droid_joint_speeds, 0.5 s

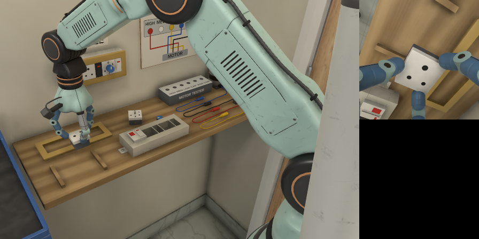R joints -6 36 81 -1 55 23, 563 62 950, 0 0 -100, 96 -28 0, 46, tips 0 -27 145, 30 16 146, -27 15 146. Torso joints 278. Base. Camera -56 456 1470, 49 -67 -56, -79 -61 5

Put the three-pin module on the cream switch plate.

[0.16, -0.11, 0.21, 0.03, -0.11, 0.53, 0.78, 0.000, 0.000, 0.000, 0.000, 0.000, 0.000, 0.000, 0.000, 0.000, 0.000, 0.000, 0.000, 0.000]
